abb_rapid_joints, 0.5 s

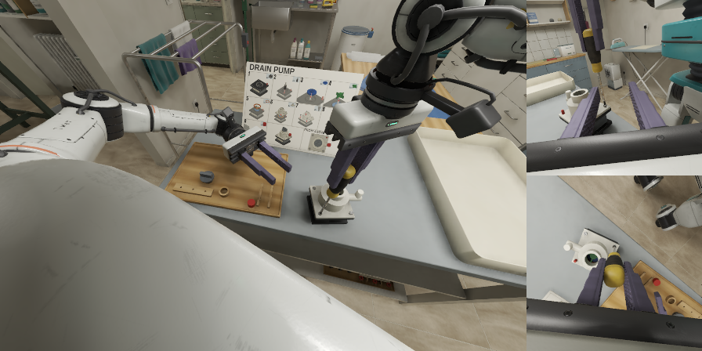R joints 113 10 -98 92 -68 86 31, 404 17 234, 0 0 -100, -76 65 0, 29. L joints 67 58 -96 79 -7 81 63, 400 156 164, -26 -96 -5, -96 26 0, 50. Torso joints 375. Base. Head 32 52. Camera 133 40 527, 52 32 -79, 53 -85 0
T_ROB_R: MoveAbsJ [112.7,9.9,-97.6,92.5,-67.7,85.9,30.9], vmax, fine, tool0;
T_ROB_R: g_MoveTo 28.6;
T_ROB_L: MoveAbsJ [67.1,57.7,-95.9,78.8,-6.8,81.3,63.1], vmax, fine, tool0;
T_ROB_L: g_MoveTo 49.8;
Set_torso [375.3];
Set_base [0.0,0.0,0.0];
Set_head [32.0,52.3];

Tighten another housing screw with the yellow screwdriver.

T_ROB_R: MoveAbsJ [119.6,8.1,-105.8,92.6,-60.8,79.2,96.3], vmax, fine, tool0;
T_ROB_R: g_MoveTo 18.7;
T_ROB_L: MoveAbsJ [67.0,57.7,-95.9,78.6,-6.8,81.4,63.1], vmax, fine, tool0;
